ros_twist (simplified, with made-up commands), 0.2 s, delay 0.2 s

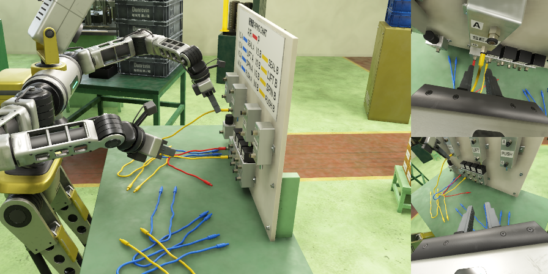R 392 -322 287, 59 62 -51, 72 -69 0, 26. L 579 124 245, 46 1 -89, 2 -100 0, 26. Base. Camera 383 -1331 758, 10 91 -39, 99 -9 3

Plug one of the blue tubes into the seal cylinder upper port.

right_twist: {linear: {x: 0.000, y: 0.000, z: 0.000}, angular: {x: 0.00, y: 0.00, z: 0.00}}
right_gripper: {position: 0.026}
left_twist: {linear: {x: -0.055, y: 0.009, z: 0.090}, angular: {x: 0.00, y: 0.00, z: 0.02}}
left_gripper: {position: 0.026}
cmd_vel: {linear: {x: 0.000, y: 0.000}, angular: {z: 0.00}}
